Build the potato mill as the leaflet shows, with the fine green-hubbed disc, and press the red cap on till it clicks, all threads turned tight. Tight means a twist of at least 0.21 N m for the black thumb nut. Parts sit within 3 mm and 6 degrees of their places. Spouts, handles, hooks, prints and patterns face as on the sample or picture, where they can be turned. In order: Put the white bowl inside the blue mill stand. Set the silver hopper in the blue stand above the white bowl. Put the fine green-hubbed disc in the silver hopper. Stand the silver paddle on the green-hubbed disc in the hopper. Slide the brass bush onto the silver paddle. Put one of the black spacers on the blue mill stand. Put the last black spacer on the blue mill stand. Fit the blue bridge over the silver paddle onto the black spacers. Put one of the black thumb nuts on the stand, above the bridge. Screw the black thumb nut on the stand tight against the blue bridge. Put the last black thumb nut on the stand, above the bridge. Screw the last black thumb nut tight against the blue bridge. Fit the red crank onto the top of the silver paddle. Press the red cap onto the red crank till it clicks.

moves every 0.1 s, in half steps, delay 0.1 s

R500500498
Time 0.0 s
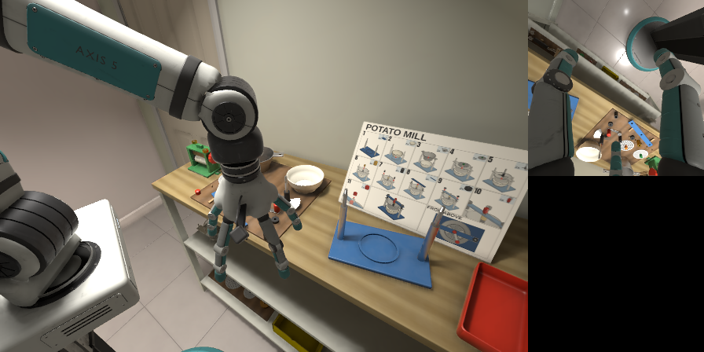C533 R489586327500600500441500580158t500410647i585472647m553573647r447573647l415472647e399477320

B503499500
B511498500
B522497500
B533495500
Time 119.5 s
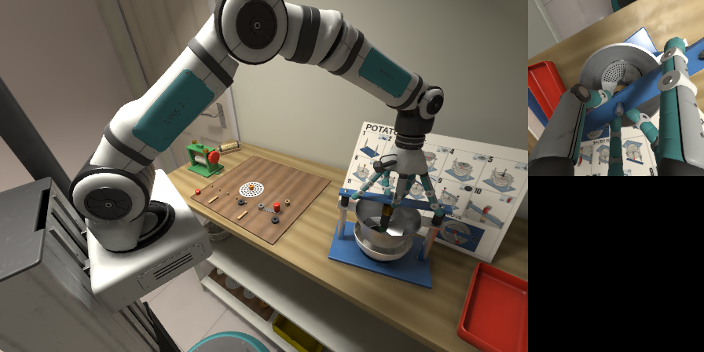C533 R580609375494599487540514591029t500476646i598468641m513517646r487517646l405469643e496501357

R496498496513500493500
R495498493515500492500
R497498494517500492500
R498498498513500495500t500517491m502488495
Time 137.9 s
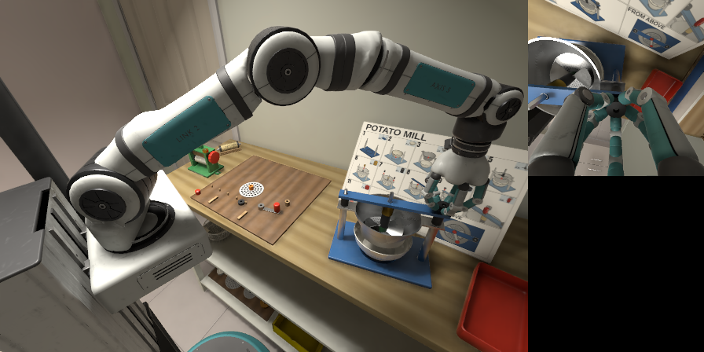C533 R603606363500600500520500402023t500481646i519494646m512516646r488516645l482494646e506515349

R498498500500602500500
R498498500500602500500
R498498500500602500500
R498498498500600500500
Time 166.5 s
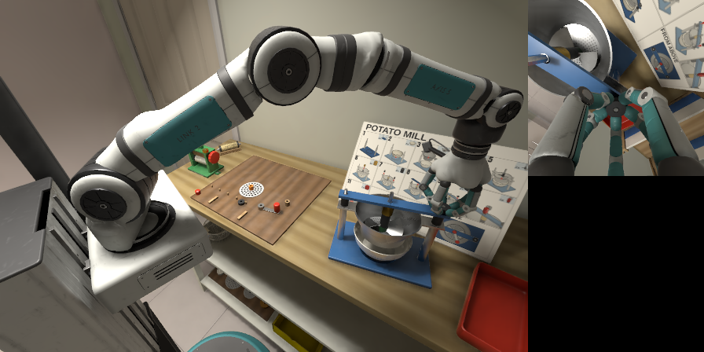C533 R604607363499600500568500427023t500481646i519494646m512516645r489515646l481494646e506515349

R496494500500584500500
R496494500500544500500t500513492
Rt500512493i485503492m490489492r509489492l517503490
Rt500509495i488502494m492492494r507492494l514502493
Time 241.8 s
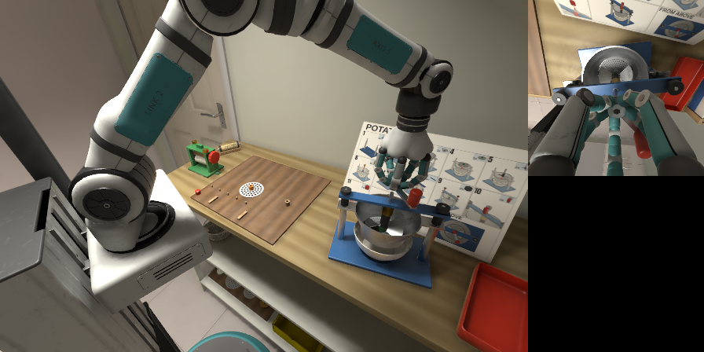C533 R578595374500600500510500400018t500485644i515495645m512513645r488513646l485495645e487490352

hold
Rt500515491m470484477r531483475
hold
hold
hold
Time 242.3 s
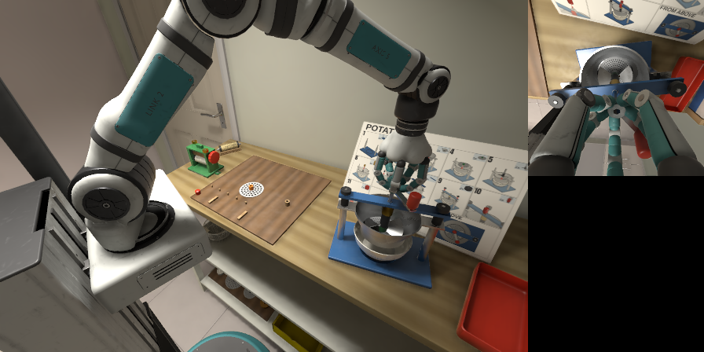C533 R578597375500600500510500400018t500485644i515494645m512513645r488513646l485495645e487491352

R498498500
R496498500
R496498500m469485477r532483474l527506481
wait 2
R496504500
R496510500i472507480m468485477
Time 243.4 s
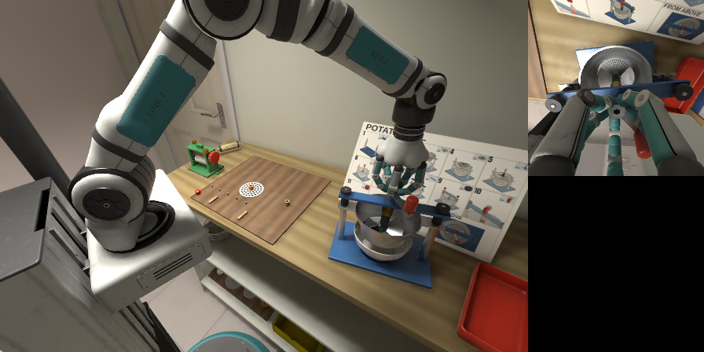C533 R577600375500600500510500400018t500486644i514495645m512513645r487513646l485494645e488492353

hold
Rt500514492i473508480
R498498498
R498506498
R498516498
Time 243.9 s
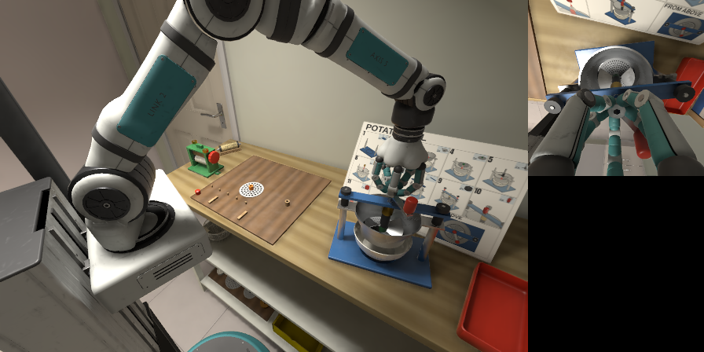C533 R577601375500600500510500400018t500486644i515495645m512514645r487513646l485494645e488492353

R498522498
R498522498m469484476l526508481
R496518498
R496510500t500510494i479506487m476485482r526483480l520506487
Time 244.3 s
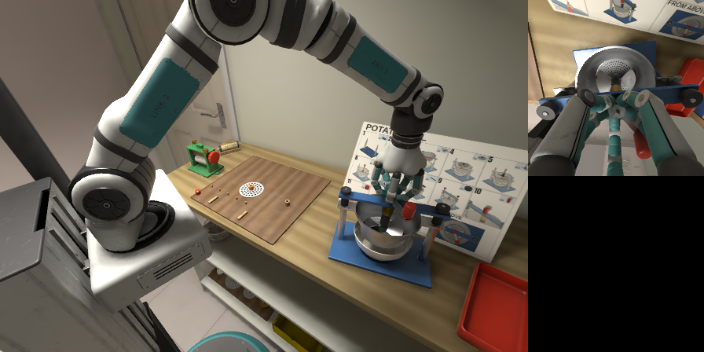C533 R577605375500600500510500400018t500486644i515495645m512514645r487514646l485494645e490494353

R498502500t500503498i492502496m492494495r508494495l507502496
Rt500499500i501500500m500501500r499500500l500499500
R498500498r499501500
Rm500501500l500500499
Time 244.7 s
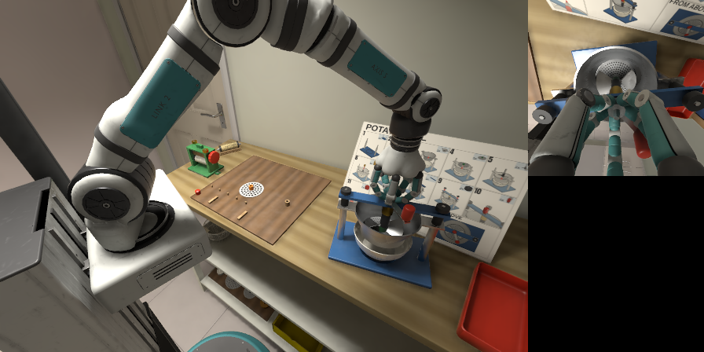C533 R577606375500600500510500400020t500484644i516494646m513514646r487514646l484494645e490494353

Rt500499500i500500499m500500499r500500499l500500499
Rt500497500i502499500m501502500r499502500l497500500
Rt500492501i508497500m503505500r498505500l493498501
Rt500492501i509497501m503507500r498507500l491498501
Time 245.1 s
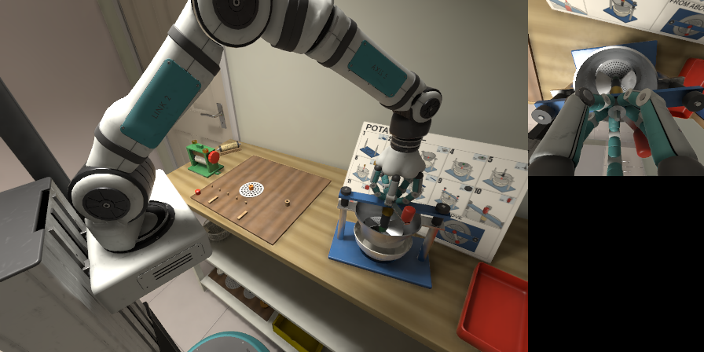C533 R577607375500600500510500400024t500483644i517494645m514516646r485516646l483493645e491494353

Rt500493501i507498501m502505500r499505500l494499501
Rt500496501m500502501
Rt500498501l499500501
Rr501500501
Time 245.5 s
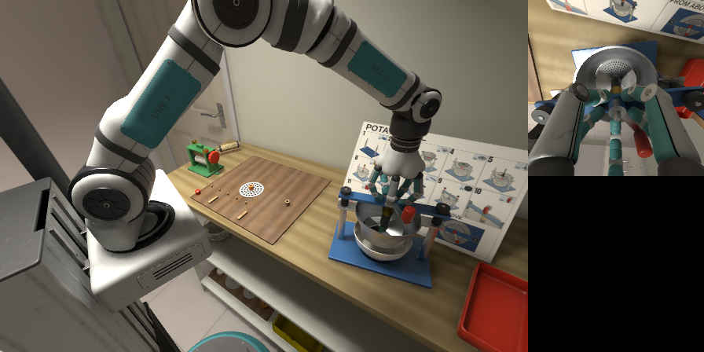C533 R577607375500600500510500400038t500474646i525492646m516522646r484522646l475492646e490494353

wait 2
R498484500
R496466500
R488442503500498500500
R473428511500496500500
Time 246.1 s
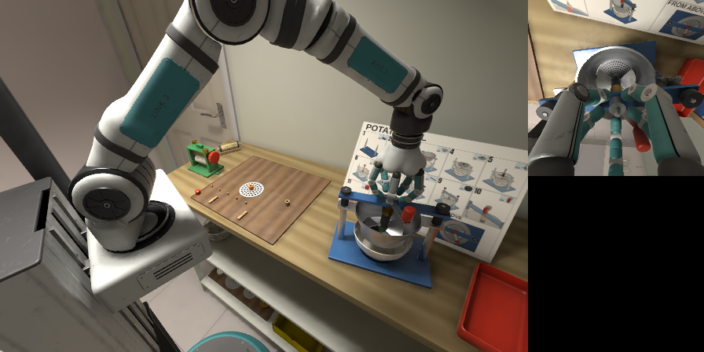C533 R577603375500600500510500400037t500474646i525492646m516521647r484522647l475492647e489493353

R444438528500494500500
R419462541500494500500
R406480547500494500500
R404490549500494500500
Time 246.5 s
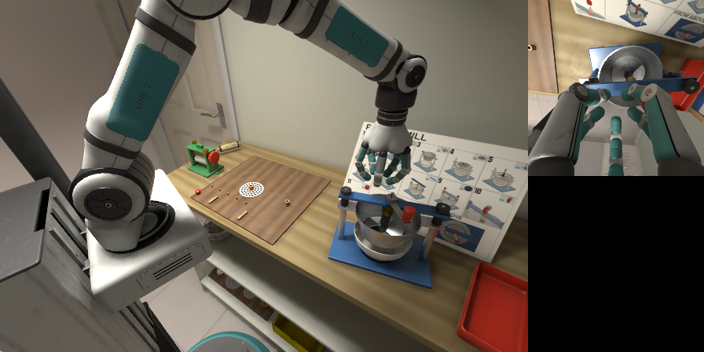C533 R566591381500600500514500401037t500474646i525492646m516521647r485522647l475492647e478484353

R404498547500494502500
R406504547502494502500
R406506547502496502500
R404508547500496502500
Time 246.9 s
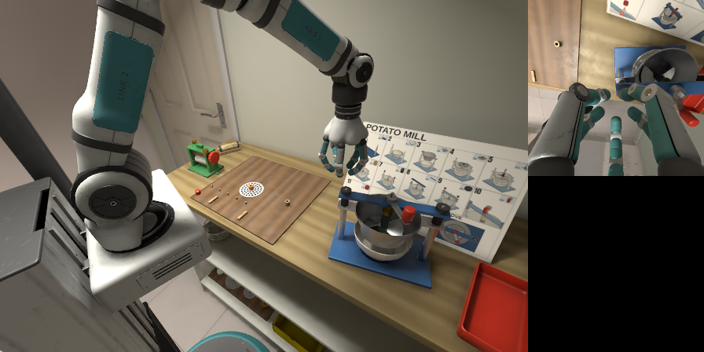C533 R545591392500600500518500402037t500474646i525492646m516521647r485521647l475492647e465477355

R404510547500496500500
R406512547502494500500
R408512546
R406514545500496502500
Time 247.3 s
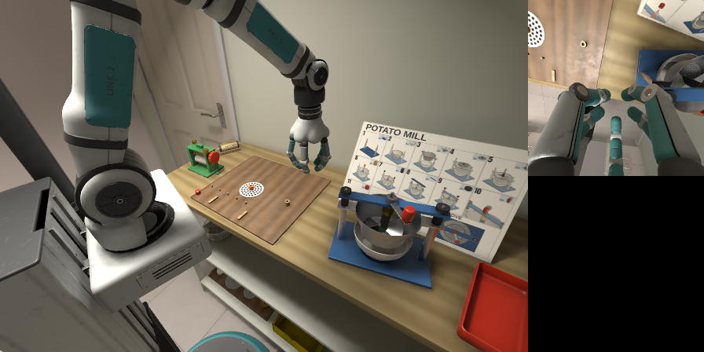C533 R524593403501600500522500402037t500474646i525492646m516521647r485521647l475492647e454473355

R406516545500494502500
R406518545
R408518546502496500500
R408518544502494500500
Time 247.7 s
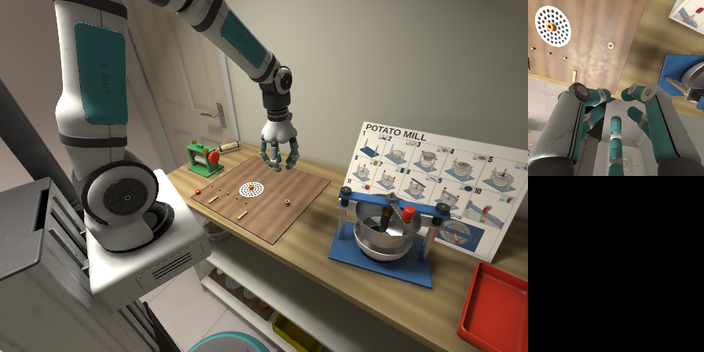C533 R503597414500600499525499403037t500474646i525492646m516521647r485521647l475492647e447471357

R408520544502494502500
R408522546502496502500
R408522546502496502500
R408522544500496502500
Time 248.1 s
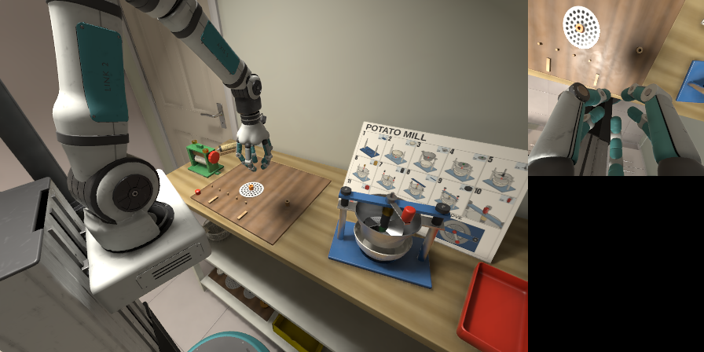C533 R483602425501600500529500404037t500474646i525492646m516521647r485521647l475492647e443471360

R408524544500496500500
R410526546502496500500
R410528544502494502500
R410528544502494502500
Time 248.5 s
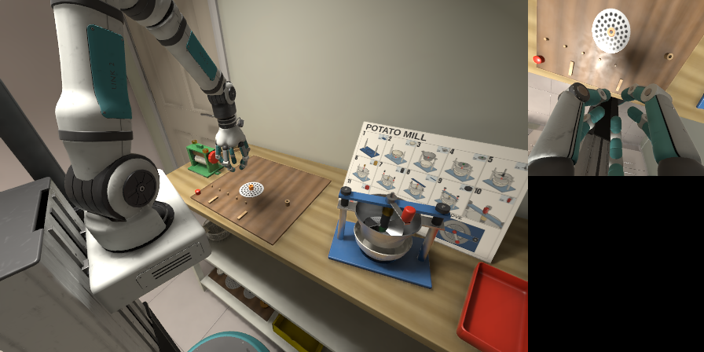C533 R462608435501600499532499405037t500474646i525492646m516521647r485521647l475492647e439473367

R410530544502496502500
R410532544502496502500
R412534544502496500500
R412536544502494500500
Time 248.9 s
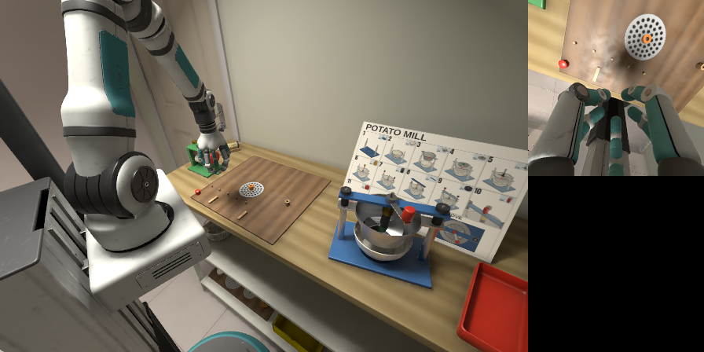C533 R442615446500600500536500407037t500474646i525492646m516521647r485521647l475492647e434477378

R412538544500494502500
R415542542500496502500
R419548539502496500500
R425552536502494500500
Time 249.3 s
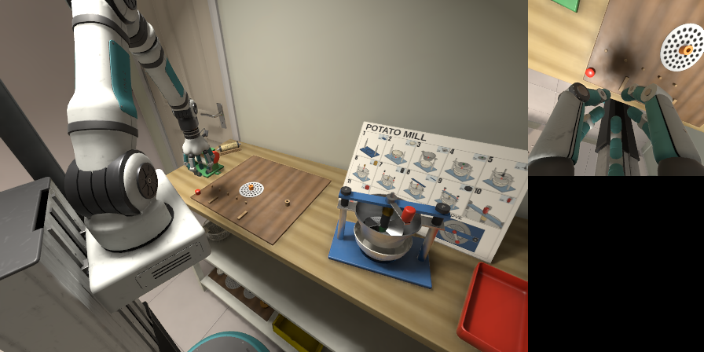C533 R423624456500600499539499408037t500474646i525492646m516521647r485521647l475492647e426484390

R442554528502494502500
R462554518502496502500
R481540508
R496526502502498500500
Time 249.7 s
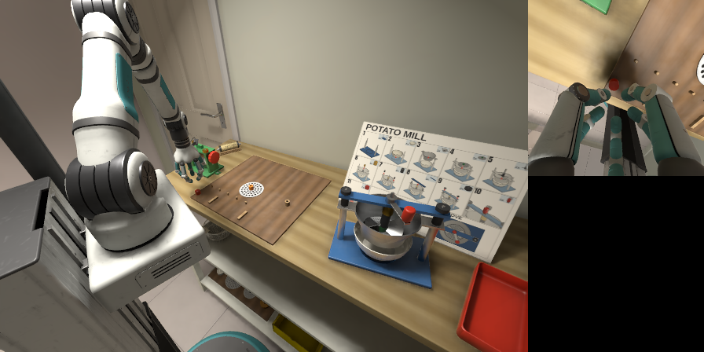C533 R410636463500600499543499410037t500474646i525492646m516521647r485521647l475492647e419494400

hold
R500502496
hold
hold
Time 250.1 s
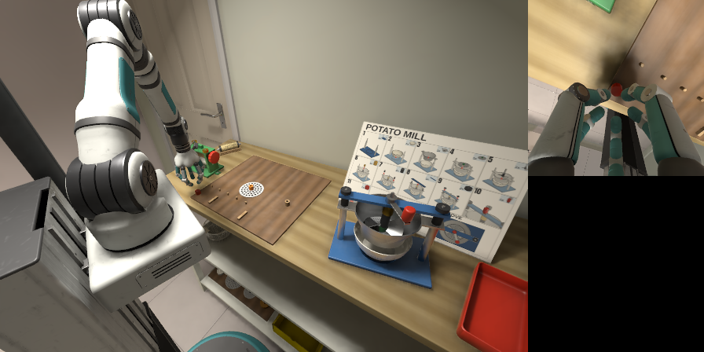C533 R409640463500600500544500410037t500474646i525492646m516521647r485521647l475492647e419496402

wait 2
R502498496
hold
R502496496
hold
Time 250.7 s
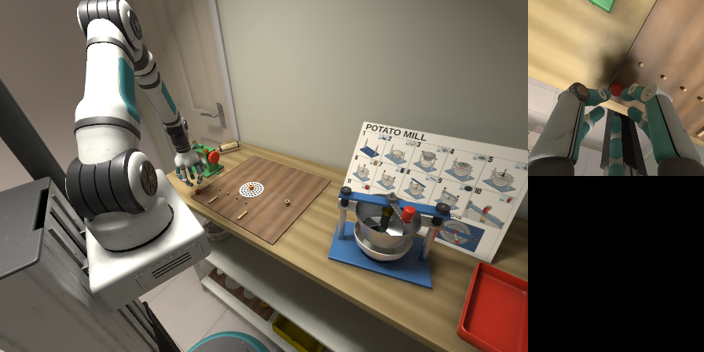C533 R409640463500600500544500410037t500474646i525492646m516521647r485521647l475492647e419496402

hold
hold
R500508498
R500518500
R500524500
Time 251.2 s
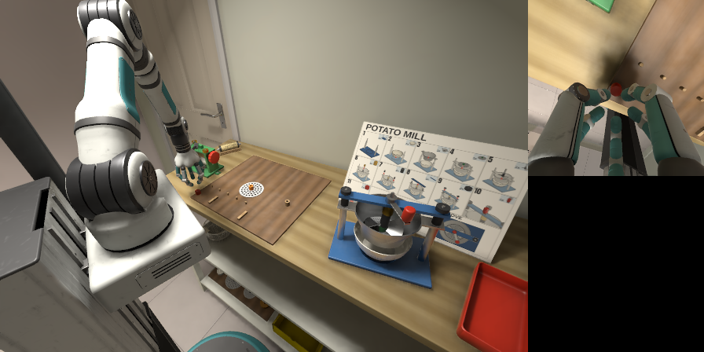C533 R409641463500600500544500410037t500474646i525492646m516521647r485521647l475492647e419496402

R500528498
R500532496
R500532496
R500530496
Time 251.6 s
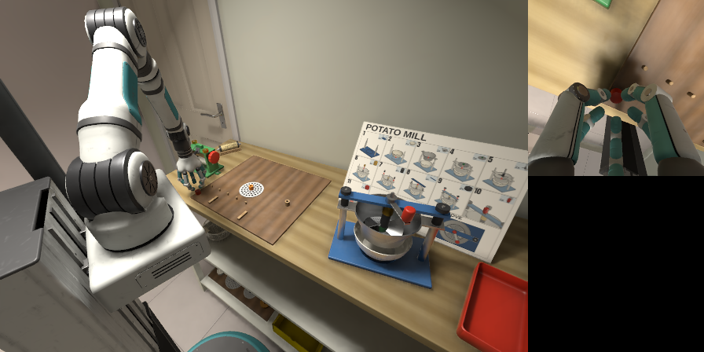C533 R409647464500600500544500410037t500474646i525492646m516521647r485521647l475492647e418500406

R500528498
R500522498
R500516496
R500508496
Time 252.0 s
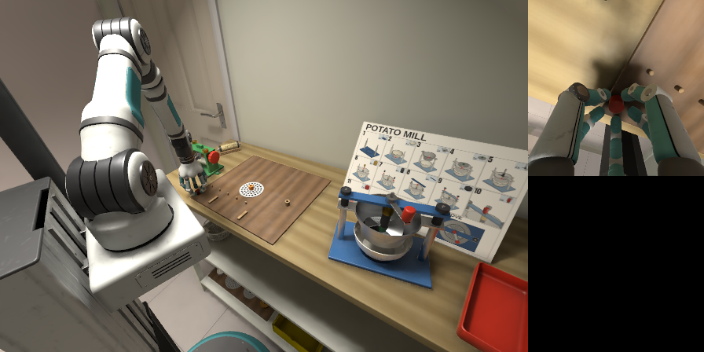C533 R409654464500600500544500410037t500474646i525492646m516521647r485521647l475492647e418505409

hold
R500498498
Rt500501500i499500500m499499500r501498499l502501500
Rt500505500i496501500m497496500r503495499l505502500
Rt500508501i493503501r503495500
Rt500504500i491503500m497496500r503496500l505502500
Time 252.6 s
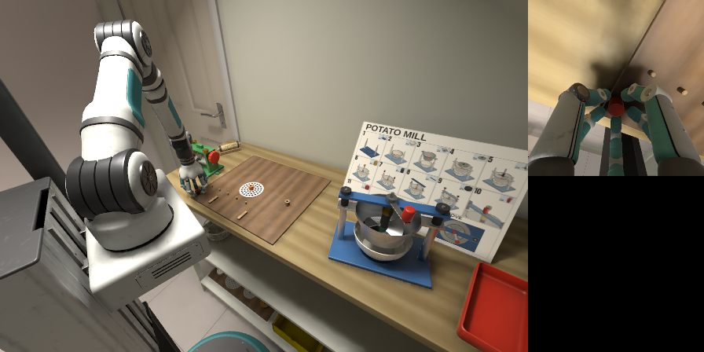C533 R409655463500600500544500410034t500475646i524492646m515520647r485520646l476492647e418506410

Rt500505500i495502500m497496500r503496500l505502500
Rt500504500i496501500m497496500r503496500l505502500
Rt500503499i497501498m498498498r502498498l503501498
Rt500505497i492503496m496494496r505494496l507502496
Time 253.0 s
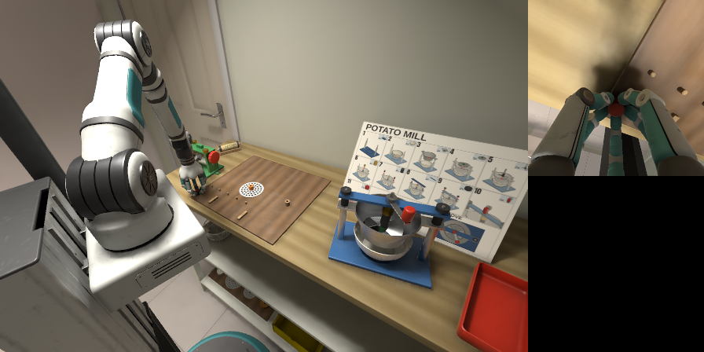C533 R409655463500600500544500410023t500481647i518494647m512516647r488516647l482494647e418506410

Rt500509494i487504492m492490492r508489492l512504492
Rt500509495i486505492m492489493r508488492l513504492
Rt500505497i491503495m495494496r505492495l508502495
hold
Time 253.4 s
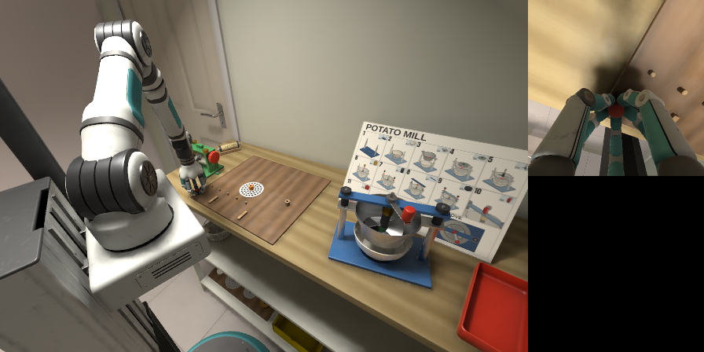C533 R409655463500600500544500410019t500483645i516495646m511514645r489515646l483495645e418506410

Rl507502496
hold
hold
R500486498
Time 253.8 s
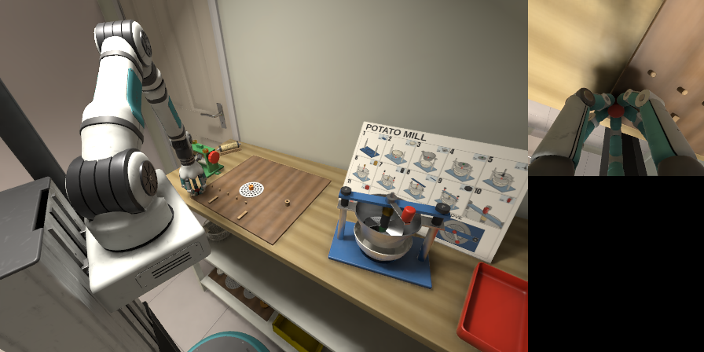C533 R409655463500600500544500410020t500483645i516495646m511514645r489514646l483494645e418506410

R504474496
R518454488
R535438478
R556432466
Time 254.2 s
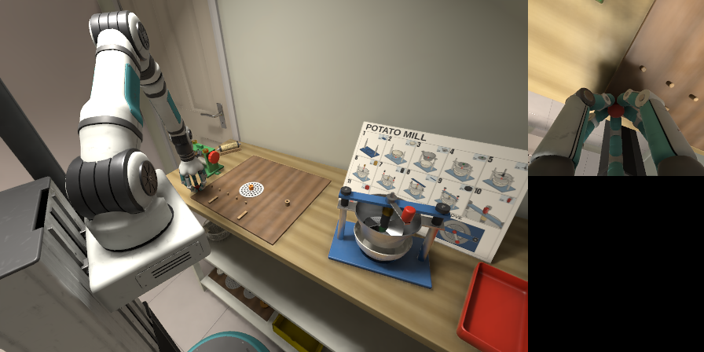C533 R412648462500600500544500410020t500483645i516495646m511514645r489514646l483494645e419501407

R571436458
R580442457498502500500
R582446455t500507496i489503494m494493495r507491494l510504495
R584450453t500508496i488504493m493492494r508490493l511504494
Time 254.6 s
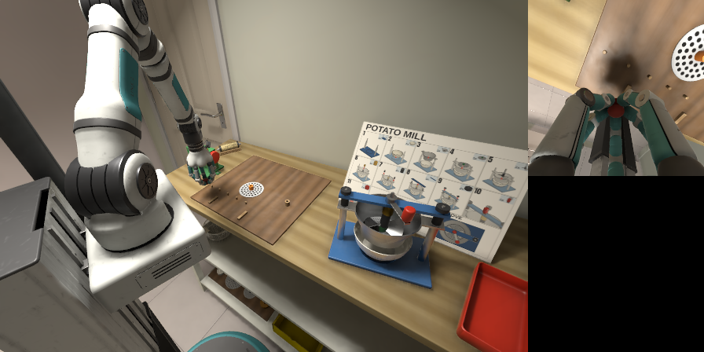C533 R428635454500600500543500410019t500483645i516495646m511514645r489514646l483494645e427489396

R584452453500500500500i487504493m492491494r508489493l512505494
R586454452t500508496
R586456450
R586458450
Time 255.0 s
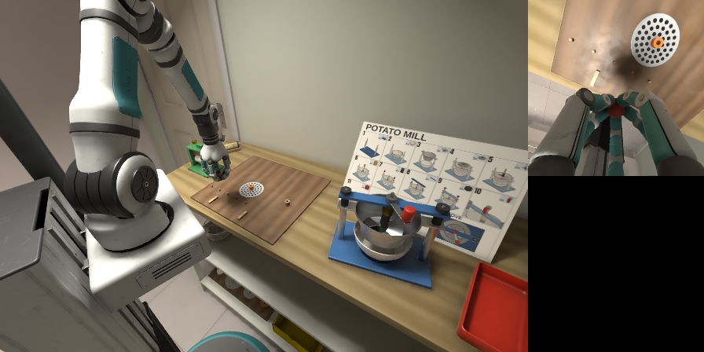C533 R447624444499600500543501410019t500483645i515495645m511514645r489514645l483495645e436481384

R586458452
R588460452
R588462452
R588462452498502498500
